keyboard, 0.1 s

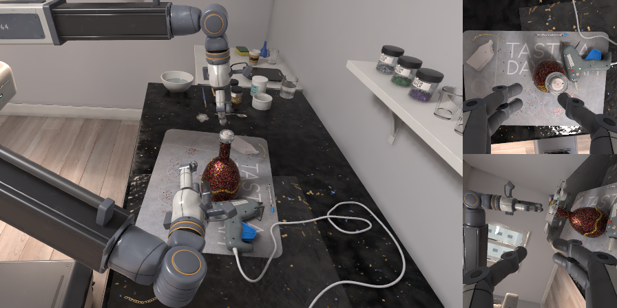R -21 443 549, 2 5 100, 36 93 -5, 34, tips 0 -26 146, 12 25 146, -12 25 146. L 28 436 829, 18 98 0, -5 1 -100, 47, tips 0 33 146, 12 -31 146, -12 -31 147. Camera 690, 6 56 82, 99 -11 0

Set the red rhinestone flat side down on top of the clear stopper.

R> x1 L> a7 thumb 0 1 0 index 0 -1 0 middle 0 -2 0
